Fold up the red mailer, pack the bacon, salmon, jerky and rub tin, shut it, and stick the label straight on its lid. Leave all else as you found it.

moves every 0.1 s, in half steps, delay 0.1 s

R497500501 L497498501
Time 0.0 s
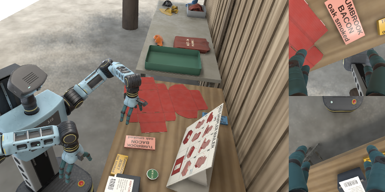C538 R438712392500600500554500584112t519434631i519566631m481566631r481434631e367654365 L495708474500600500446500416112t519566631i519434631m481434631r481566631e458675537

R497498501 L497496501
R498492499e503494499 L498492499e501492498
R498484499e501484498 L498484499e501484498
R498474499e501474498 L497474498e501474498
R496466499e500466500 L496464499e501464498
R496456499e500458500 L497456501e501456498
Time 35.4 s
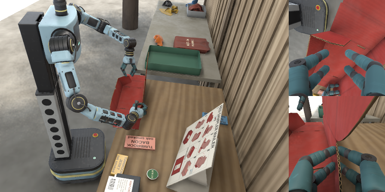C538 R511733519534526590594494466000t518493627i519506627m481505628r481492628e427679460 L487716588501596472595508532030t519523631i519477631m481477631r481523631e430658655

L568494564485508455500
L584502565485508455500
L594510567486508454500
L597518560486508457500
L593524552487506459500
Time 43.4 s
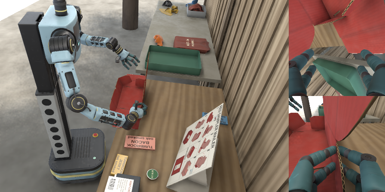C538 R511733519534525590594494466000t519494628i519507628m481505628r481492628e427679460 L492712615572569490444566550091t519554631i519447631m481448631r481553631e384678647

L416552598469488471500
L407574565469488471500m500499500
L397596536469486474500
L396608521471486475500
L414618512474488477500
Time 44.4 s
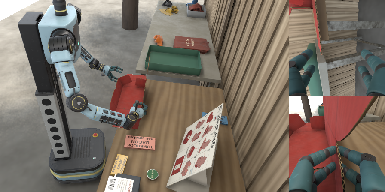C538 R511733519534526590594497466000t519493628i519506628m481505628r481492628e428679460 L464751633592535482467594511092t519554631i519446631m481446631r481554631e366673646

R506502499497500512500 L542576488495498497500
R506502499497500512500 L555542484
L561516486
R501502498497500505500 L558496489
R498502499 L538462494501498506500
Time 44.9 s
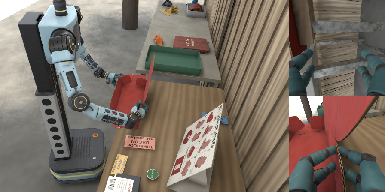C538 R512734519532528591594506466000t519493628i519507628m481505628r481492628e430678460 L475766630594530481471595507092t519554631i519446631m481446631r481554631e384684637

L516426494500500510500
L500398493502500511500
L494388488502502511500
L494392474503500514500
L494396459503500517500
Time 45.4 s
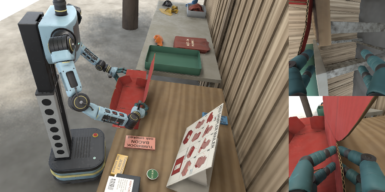C538 R512734519531528591594506466000t519493628i519506628m481505628r481492628e430678460 L478750628591538482463593508091t519554631i519447631m481446631r481554631e374678643

L496400446505500521500i500498500
L494404438506502523500
R496502499496500492500 L494412428505502525500i500497500
R493502500493500485500 L494424421505500528500
R490502500494500481500 L492434412505500528500
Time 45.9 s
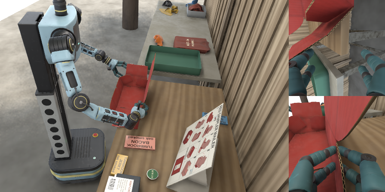C538 R512734519532528591594505465000t519494628i519507628m481505628r481492628e430678460 L476731616583554483448584511091t519554631i519447631m481446631r481554631e361674638

R490502500494498481500 L493444411506500526500
R493502500495498487500 L496462434505500518500
R496502499494500491500 Li500498499
R497502501
L499498497
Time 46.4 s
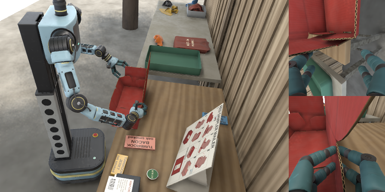C538 R511734519535526590594495466000t519493628i519507628m481505628r481492628e427679460 L475722603574566486436575514093t519554631i519445631m481446631r481554631e360679625

hold
hold
L500500478499498504500t500502500i500497500m500498500r500502500
L501502457501494506500t499500500i500499500m500499500r500501500
L504508442499490497500t500499500
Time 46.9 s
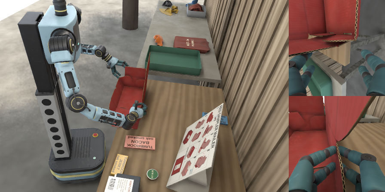C538 R511734519535526590594494465000t519494628i519507628m481505628r481492628e427679460 L475722602574566486435575513094t519555631i519445631m481446631r481554631e360679624

L506512441497490486500t500496500i500504500m500503500r500497500
L508512457495502479500t500493501i500512502m500512502r500488502
L511510474494516477500t500484501i500526501m500526501r500474501
L513510487493526475500t500475499i500539497m500539496r500461496
L515510496494530477500t500480499i500533497m500529496r500470496
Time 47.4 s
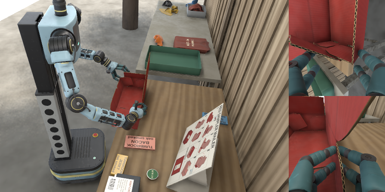C538 R511734519535526590594494465000t519494628i519507628m481505628r481492628e427679460 L477724591579559486442581511081t518548632i519451632m481455633r481544632e359681615

L517508497493532478500t500484497i500529493m500522493r500478493
L517508497495532479500t500488498i500516496m500509497r500491497
L515508496498534492500t500499500i500499500m500496501r500504501
L516508494507536505500t500503502i500492503m500492504r500508504
L517508492512540518500t500507501i500490502m500490503r500510503
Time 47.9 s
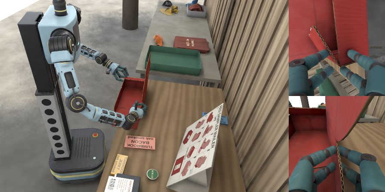C538 R511733518535526590594494465000t519494628i519507628m481505628r481492627e427679460 L480725589581546463458589520036t518528630i519476630m481484628r481516628e367679636

L519508494518540527500t500502501i500497501m500496502r500504502
L519508494522540532500t500502500i500498500m500497501r500504501
L516510491527538535500t500506500i500494500m500493500r500508501
L515514486535534541500t500511500i500491500m500484501r500520501
L511516484543530547500t500509500i500494500m500488500r500518500
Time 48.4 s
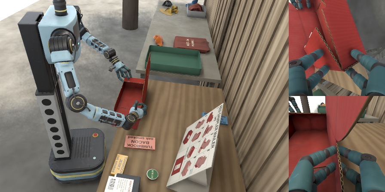C538 R511734518535526590593494465000t519494628i519506627m481505628r481493627e427679460 L484727587557567452450575544055t519536631i519465632m481474631r481525631e390672656

L511518481551526550500t500503500i500496500m500489500r500516500
L510520482554524552500t500496500m500494500r500504500
L509530484557518551500i500501500m500498500r500498500
L507538486555512550500i500504500m500500501r500495500
L503542492550506544500t500496500r500495500
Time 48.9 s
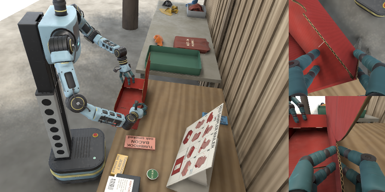C538 R511734518535526590593494465000t519493628i519506627m481505628r481493627e427679460 L485732584522594475441534574063t519539632i519460632m481456630r481540631e413675649

L499540497541504536500t500496500i500504500m500501501r500495500
L496530502530502523500t500495499i500504499m500501500r500501500
L495522504519500515500t500498499i500504499m500505500r500496499
Ri501472481m501472479 L495512507t500488497i500520496m500523498r500479496
L494506508t500478494i500534489m500539492r500464489
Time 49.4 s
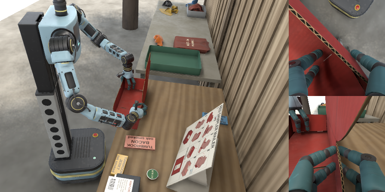C538 R511734518535526590594494465000t519493628i519506627m481505628r481493627e427679460 L485739583502600498439503579053t519534631i519465631m481455631r481537631e427676635

L494502508500500500500t500475492i500538485m500543488r500459485
L497500505497500498500i500525489m500528491
L498496503496500495500t500481494i500515494m500523491r500466485
L496494502493500493500t500488497i500505499m500512496r500473488
L496494502488500492500t500493499i500503500m500503500r500479492
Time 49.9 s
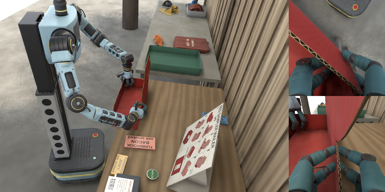C538 R511734518535526590593494465000t519493628i519506627m481505628r481493627e427679460 L484741586502600499439501579002t519514627i519497623m481488626r481517628e426676636

L496494502487500491500i500505499m500498502r500481493
L493494503488500489500t499495499i500506497m500500501r500483493
L492494504488500489500t499492497i500511494m500506497r500479490
L492494504488500489500t499487494i500520487m500517492r500472484
L494494505487502491500t499486493i500521485m500519490r500471483
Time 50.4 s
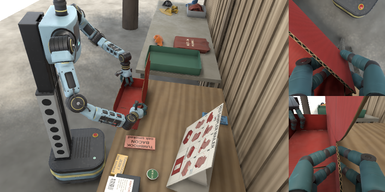C538 R511734518535526590594494465000t519493628i519506627m481505628r481493627e427679460 L483740587508599491439511578002t519513627i519494624m481485628r481515629e422676641

L493494507482506488500t499487494i500522484m500519491
L493494507477508484500
L493492507475510480500t499489495i500523483r500473484
L491492506473512479500i500524482
L493492507471514478500i500526481
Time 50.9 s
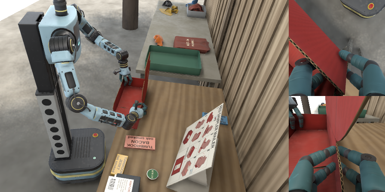C538 R511734519535526590594494465000t519493628i519506627m481505628r481492627e427679460 L482739588516596477444528578002t519511627i519493625m481485629r481514628e415675647

L493492507475514480500
L495494504491510492500t499491496i500526481r500473485
L498496499511506505500
L501498496526504515500
L502500494534504521500t499492497i500528477m500517491
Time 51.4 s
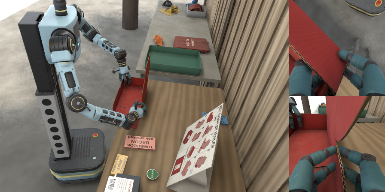C538 R510734519535526590594494466000t519493628i519506627m481505628r481492627e427679460 L481739588519594471450535579003t519510627i519491626m481486628r481514628e411673651

L500502493536504522500i500529476
L502502494536502522500i500527477m501515492
L501500496526502515500i500527477m501513494
Lm501511495
hold
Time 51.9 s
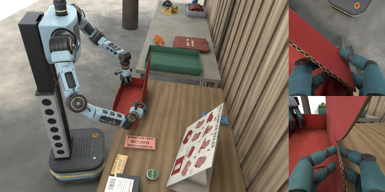C538 R511734519535526590594494466000t519493628i519506627m481505628r481492627e427679460 L482739588505600494447508584002t520511628i519494624m481489626r481515629e422675642

hold
Lm501510496r501472484
hold
Rt500505498i500485492m500485490r500520487 Li501526477m501510496r501472484
Rt500501500i500501500m500501500r500501500
Rt500498500i500502500m500502500r500498500 Li501526478m501509497
Rt500496500i500503500m500504500r500497500
